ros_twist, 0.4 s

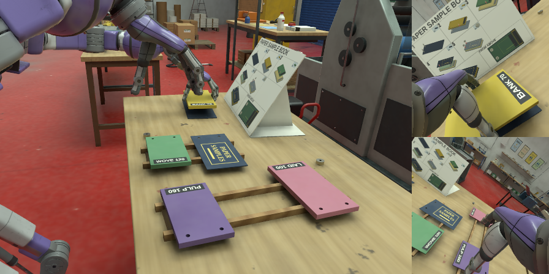R 450 -185 251, 0 0 -100, 100 0 0, 96, tips 15 -12 123, 21 106 124, 4 106 125, -13 107 122. L 647 378 49, 0 0 -100, -99 11 0, 96, tips 18 17 121, 22 -98 124, 4 -105 125, -14 -97 122. Base. Camera 382 -791 419, 22 89 -41, 97 -23 3

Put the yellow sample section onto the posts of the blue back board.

right_twist: {linear: {x: 0.000, y: 0.000, z: 0.000}, angular: {x: 0.00, y: 0.00, z: 0.00}}
right_gripper: {position: 0.096}
right_thumb: {thumb_x: 0.000, thumb_y: 0.000, thumb_z: 0.000}
right_index: {index_x: 0.000, index_y: 0.000, index_z: 0.000}
right_middle: {middle_x: 0.000, middle_y: 0.000, middle_z: 0.000}
right_ring: {ring_x: 0.000, ring_y: 0.000, ring_z: 0.000}
left_twist: {linear: {x: 0.000, y: 0.000, z: -0.012}, angular: {x: 0.00, y: 0.00, z: 0.00}}
left_gripper: {position: 0.089}
left_thumb: {thumb_x: 0.000, thumb_y: 0.000, thumb_z: 0.000}
left_index: {index_x: 0.000, index_y: 0.000, index_z: 0.000}
left_middle: {middle_x: 0.000, middle_y: 0.000, middle_z: 0.000}
left_ring: {ring_x: 0.000, ring_y: 0.000, ring_z: 0.000}
cmd_vel: {linear: {x: 0.000, y: 0.000}, angular: {z: 0.000}}
